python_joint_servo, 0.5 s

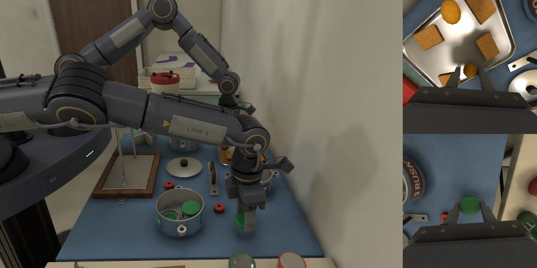R joints -14 84 11 32 -32 69 0, 664 3 44, 5 2 -100, 46 -89 0, 48. L joints 21 49 1 80 -27 47 -20, 531 373 42, 0 0 -100, -30 -95 0, 43. Torso joints 491. Base. Camera 704 -469 502, -27 85 -45, 95 31 1
right.servo_j([-0.239, 1.467, 0.187, 0.560, -0.557, 1.213, -0.001])
right.gripper.move(0.048)
left.servo_j([0.359, 0.855, 0.012, 1.395, -0.474, 0.818, -0.344])
left.gripper.move(0.043)
torso.move(0.491)
base.move(0.000, 0.000, 0.000)

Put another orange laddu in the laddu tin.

right.servo_j([-0.232, 1.508, 0.183, 0.530, -0.557, 1.199, -0.009])
right.gripper.move(0.039)
left.servo_j([0.361, 0.889, 0.004, 1.384, -0.481, 0.794, -0.339])
